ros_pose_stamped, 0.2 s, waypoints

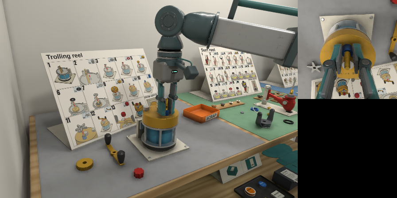R 537 -531 132, 0 0 -100, 100 0 0, 17. Base. Camera 846 -104 336, -48 -82 -32, -87 50 3
pose: {position: {x: 0.5375, y: -0.5311, z: 0.1321}, orientation: {x: -0.708, y: -0.707, z: -0.002, w: 0.001}}
gripper: {position: 0.0168}
base: {forward: 0.0000, left: 0.0000, turn_left: 0.000}

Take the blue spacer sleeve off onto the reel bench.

pose: {position: {x: 0.5375, y: -0.5311, z: 0.1401}, orientation: {x: -0.707, y: -0.707, z: -0.002, w: 0.001}}
gripper: {position: 0.0098}
